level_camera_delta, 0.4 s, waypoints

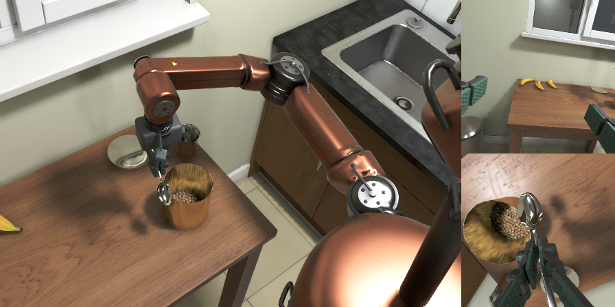R -46 1070 807, 2 100 4, -92 3 -40, 5. L -146 969 18, -56 7 83, 83 12 55, 138. Camera 2034, 10 77 63, 99 -13 0

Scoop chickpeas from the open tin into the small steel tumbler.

R553475546523532506495 L500500500500500500500
